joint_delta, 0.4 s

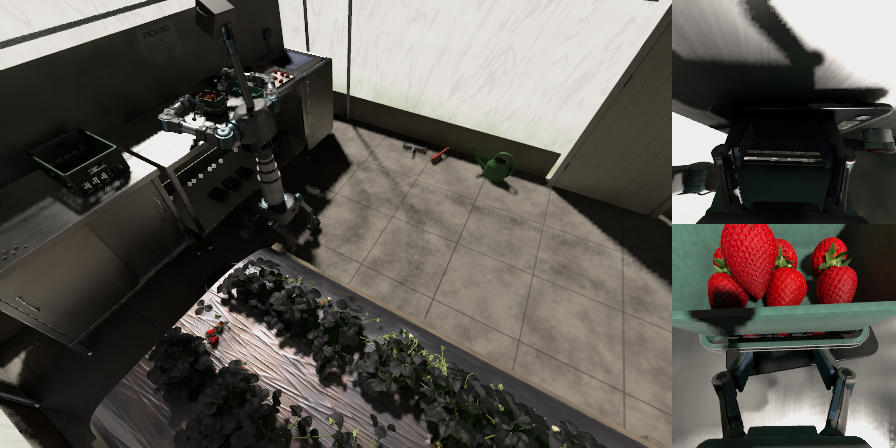R joints 95 52 -81 75 -50 83 -73, 575 -236 222, -8 70 -71, 99 10 -1, 77. L joints 109 21 -101 87 123 -42 149, 559 -99 224, 7 -71 -70, 100 10 0, 77. Torso joints 248. Base. Camera -1263 1242 1360, 32 -57 -76, -87 -49 -1

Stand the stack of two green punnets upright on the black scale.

R501505503495500507495499 L499515504513501494493499 B500500500
